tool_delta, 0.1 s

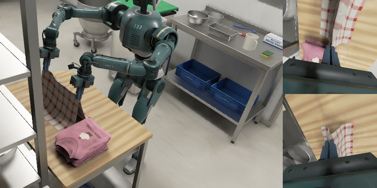R -415 896 1395, -16 97 -16, 71 22 67, 2. L -191 898 1168, -15 98 -14, 70 21 68, 2. Base. Camera 1892, 8 58 81, 99 -14 0

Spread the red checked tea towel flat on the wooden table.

R499484479507500500498 L501484478507500500499
